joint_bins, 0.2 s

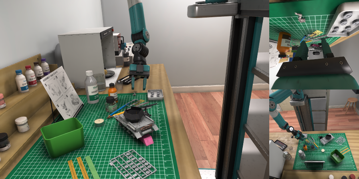R joints 20 84 111 -35 -2 55, 540 -55 63, 3 60 -80, -98 -12 -13, 42. Torso joints 857. Camera 441 836 394, 12 -93 -36, -99 -11 -6

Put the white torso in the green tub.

144 134 121 116 135 140 115 128
